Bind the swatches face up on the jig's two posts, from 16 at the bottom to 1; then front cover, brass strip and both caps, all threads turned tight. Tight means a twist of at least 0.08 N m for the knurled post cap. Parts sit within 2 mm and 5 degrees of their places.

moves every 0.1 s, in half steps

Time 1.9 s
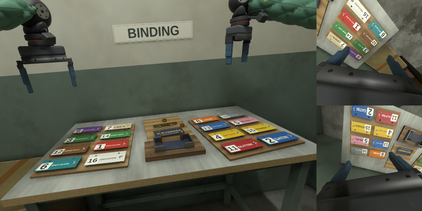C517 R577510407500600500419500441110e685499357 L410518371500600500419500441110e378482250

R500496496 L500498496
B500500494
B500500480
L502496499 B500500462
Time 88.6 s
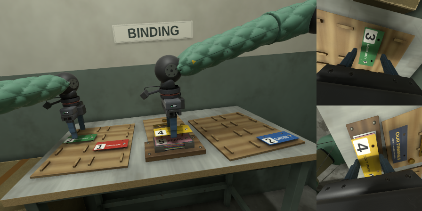C517 R505564369500600500488500599055e627474375 L406572395500600500491500600069e369517274

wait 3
R504498500 L504496500
R506498500
hold
hold
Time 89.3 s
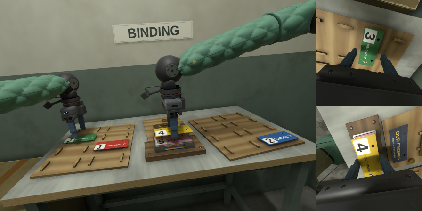C517 R506564369500600500488500599055e628475375 L407571395500600500491500600069e369517274

hold
R500502500 L504502499
R497508499 L504510499
R499512498 L502514499
R502512499 L502512499
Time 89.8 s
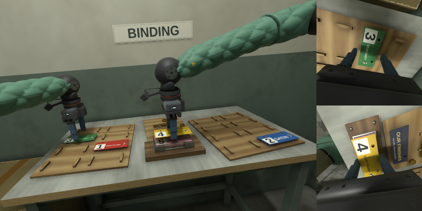C517 R505565369500600500488500599055e627475376 L407573395500600500491500600069e369519274

R502512499 L502512499
R502510499 L502512499
R502510499 L502512499
R502510499 L502512499
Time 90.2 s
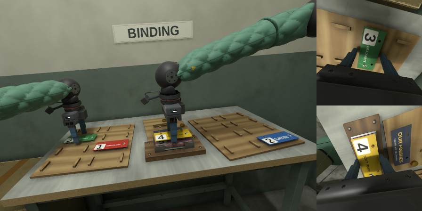C517 R505569369500600500488500599055e626477377 L407577396500600500491500600069e369520274

R501508497 L502508499
L502504499
R504500499 L504500499
R504498499500500500510 L504498499500500500483
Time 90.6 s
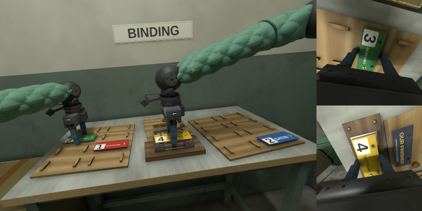C517 R505570369500600500488500599055e626478377 L407579396500600500491500600069e369521274

hold
hold
hold
R502498499
